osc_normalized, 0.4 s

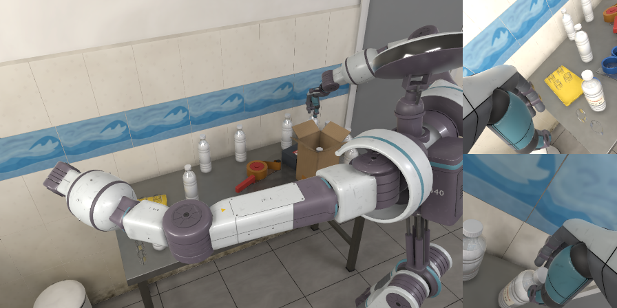R 760 -544 1012, -1 1 -100, 88 -47 -1, 36, tips 22 28 153, 30 85 155, 6 85 154. L 735 689 1110, 0 0 -100, -76 65 1, 35, tips 21 -30 153, 30 -85 154, 6 -86 154. Base. Camera -295 951 1942, 64 -54 -55, -67 -74 -5

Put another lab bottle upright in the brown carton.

[-0.002, -0.004, -0.003, 0.000, 0.000, 0.000, 0.62, -0.006, 0.018, 0.000, 0.000, -0.038, 0.000, 0.000, -0.039, 0.000, 0.000, 0.000, 0.000, 0.000, 0.000, 0.000, 0.41, 0.000, 0.000, 0.000, 0.000, 0.000, 0.000, 0.000, 0.000, 0.000, 0.000, 0.000, 0.000]
